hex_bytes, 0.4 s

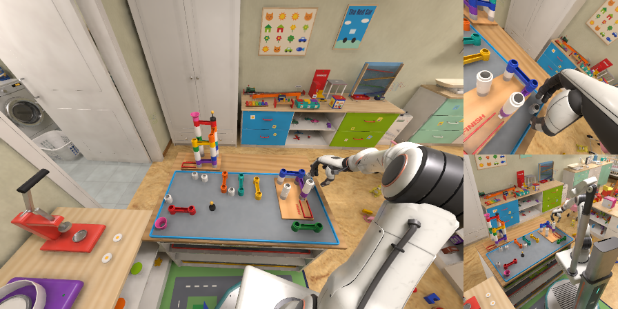R 477 688 554, 0 100 -1, -20 1 98, 50, tips 21 31 176, 34 102 178, 9 102 178, -14 57 93, -31 56 84. Base. Camera 1634, 0 68 74, 100 0 0

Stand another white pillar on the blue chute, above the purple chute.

651B24A1B7F07FD5F9A07800800800800800800800800800800800800800800800800800800
